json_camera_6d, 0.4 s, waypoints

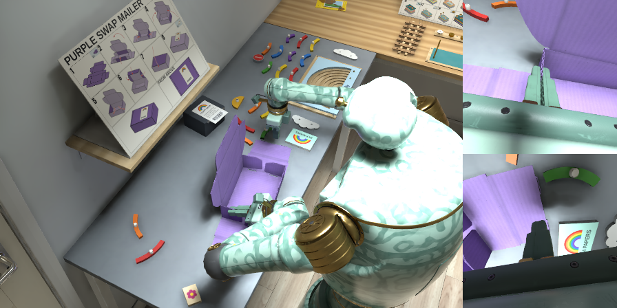R 161 -69 1690, 4 68 73, 34 -70 63, 0. L 5 180 1475, -85 6 53, 34 -70 62, 2. Base. Camera 1272, -1 -67 -74
{"right": {"position": [0.161, -0.069, 1.690], "rotation": [-0.940, -0.220, 0.260, 0.338, -0.697, 0.632], "gripper": 0.000}, "left": {"position": [0.005, 0.180, 1.475], "rotation": [-0.409, -0.710, -0.574, 0.344, -0.702, 0.624], "gripper": 0.002}, "base": [0.000, 0.000, 0.000]}

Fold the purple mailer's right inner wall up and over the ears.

{"right": {"position": [0.163, -0.076, 1.719], "rotation": [-0.941, -0.246, 0.231, 0.337, -0.700, 0.629], "gripper": 0.000}, "left": {"position": [0.005, 0.183, 1.476], "rotation": [-0.399, -0.714, -0.575, 0.341, -0.698, 0.630], "gripper": 0.000}, "base": [0.000, 0.000, 0.000]}
